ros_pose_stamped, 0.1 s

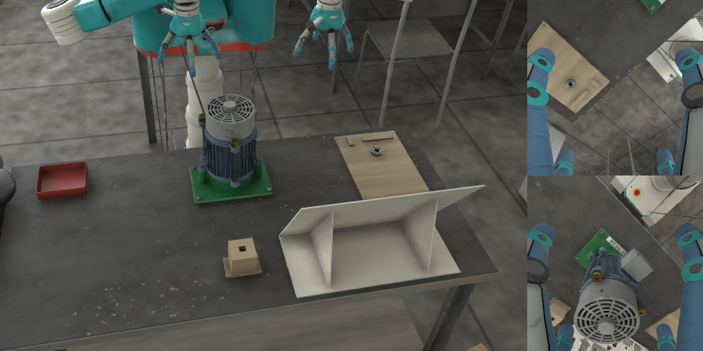R 353 -69 351, 0 0 -100, 0 100 0, 126, tips 0 -72 123, 72 0 123, 0 72 123, -72 0 123. L 391 271 365, 0 0 -100, 2 -100 0, 126, tips 0 72 123, 72 0 123, 0 -72 123, -72 0 123. Base. Camera 1606 -150 1118, -71 16 -69, 19 98 4
right_pose: {position: {x: 0.3529, y: -0.0692, z: 0.3509}, orientation: {x: 0.000, y: -1.000, z: 0.000, w: 0.001}}
right_gripper: {position: 0.1261}
right_thumb: {thumb_x: 0.0000, thumb_y: -0.0722, thumb_z: 0.1232}
right_index: {index_x: 0.0722, index_y: 0.0000, index_z: 0.1233}
right_middle: {middle_x: 0.0000, middle_y: 0.0722, middle_z: 0.1233}
right_ring: {ring_x: -0.0722, ring_y: 0.0000, ring_z: 0.1233}
left_pose: {position: {x: 0.3907, y: 0.2712, z: 0.3655}, orientation: {x: -1.000, y: -0.010, z: 0.002, w: 0.001}}
left_gripper: {position: 0.1261}
left_thumb: {thumb_x: 0.0000, thumb_y: 0.0723, thumb_z: 0.1232}
left_index: {index_x: 0.0723, index_y: 0.0000, index_z: 0.1232}
left_middle: {middle_x: 0.0000, middle_y: -0.0723, middle_z: 0.1232}
left_ring: {ring_x: -0.0723, ring_y: 0.0000, ring_z: 0.1232}
base: {forward: 0.0000, left: 0.0000, turn_left: 0.000}

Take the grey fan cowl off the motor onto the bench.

right_pose: {position: {x: 0.3806, y: -0.0462, z: 0.3516}, orientation: {x: 0.000, y: -1.000, z: 0.000, w: 0.000}}
right_gripper: {position: 0.1093}
right_thumb: {thumb_x: 0.0000, thumb_y: -0.0602, thumb_z: 0.1232}
right_index: {index_x: 0.0602, index_y: 0.0000, index_z: 0.1233}
right_middle: {middle_x: 0.0000, middle_y: 0.0602, middle_z: 0.1233}
right_ring: {ring_x: -0.0602, ring_y: 0.0000, ring_z: 0.1233}
left_pose: {position: {x: 0.4063, y: 0.2909, z: 0.3441}, orientation: {x: -0.998, y: -0.063, z: -0.001, w: 0.003}}
left_gripper: {position: 0.1097}
left_thumb: {thumb_x: 0.0000, thumb_y: 0.0603, thumb_z: 0.1232}
left_index: {index_x: 0.0603, index_y: 0.0000, index_z: 0.1232}
left_middle: {middle_x: 0.0000, middle_y: -0.0603, middle_z: 0.1232}
left_ring: {ring_x: -0.0603, ring_y: 0.0000, ring_z: 0.1232}
base: {forward: -0.0001, left: 0.0000, turn_left: 0.000}
